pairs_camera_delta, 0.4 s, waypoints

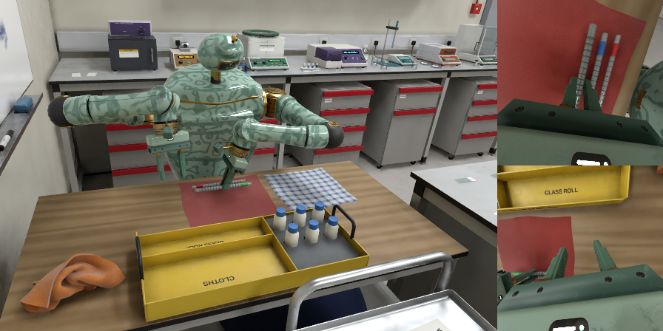R -219 26 1060, 8 97 23, -88 18 -44, 49. L -83 67 1279, -37 87 32, -33 -44 83, 13. Base. Camera 1462, 5 -90 -44

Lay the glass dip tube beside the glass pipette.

R: position x=+0 y=+0 z=+0 | L: position x=+1 y=+4 z=+3 rotation rx=-0.1 ry=+0.0 rz=+0.0 grip=-3
